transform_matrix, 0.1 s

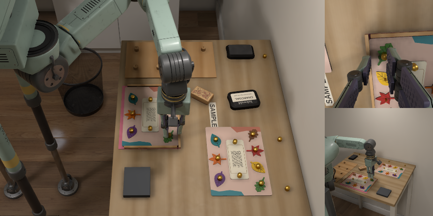R 581 -106 44, 0 0 -100, -100 5 0, 24. Base. Camera 547 -791 1016, 0 61 -79, 100 0 0
matrix: -0.051 -0.999 0.003 0.581 -0.999 0.051 -0.002 -0.106 0.002 -0.004 -1.000 0.044; gripper: 0.024
base: 0.000 0.000 0.000

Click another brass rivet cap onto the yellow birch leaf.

matrix: -0.051 -0.999 0.012 0.629 -0.999 0.051 -0.002 -0.108 0.001 -0.012 -1.000 0.067
